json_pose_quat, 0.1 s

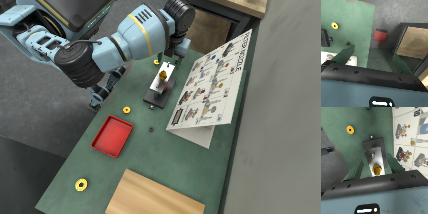R 562 -75 148, 0 0 -100, 100 5 1, 68. L 487 221 196, 0 0 -100, 0 100 0, 110. Base. Camera 674 -513 650, -10 43 -90, 90 43 10
{"right": {"position": [0.562, -0.075, 0.148], "rotation": [0.001, 0.689, 0.725, 0.003], "gripper": 0.068}, "left": {"position": [0.487, 0.221, 0.196], "rotation": [0.000, -0.001, 1.000, 0.000], "gripper": 0.110}, "base": [0.000, 0.000, 0.000]}

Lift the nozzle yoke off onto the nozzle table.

{"right": {"position": [0.561, -0.116, 0.139], "rotation": [0.000, 0.689, 0.724, 0.001]}, "left": {"position": [0.487, 0.221, 0.197]}}
